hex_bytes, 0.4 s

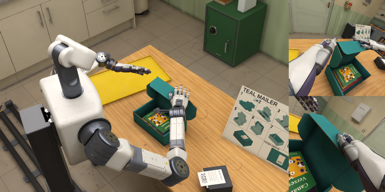R 86 1328 1342, 4 89 46, 17 -45 88, 32, tips 55 104 75, 27 145 94, 4 156 99, -17 143 99, -39 122 85. L -134 1270 1491, 42 55 -72, -88 6 -47, 30, tips 55 -104 74, 26 -144 97, 4 -153 102, -18 -145 97, -40 -122 85. Base. Camera 1500, -4 68 73, 100 6 0

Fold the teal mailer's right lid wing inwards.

800800800800800800D617F380980480B7FE8037FD7DB815800800800800800800800800800800800800B1C800800800800800800800800800800800800800800800800800800
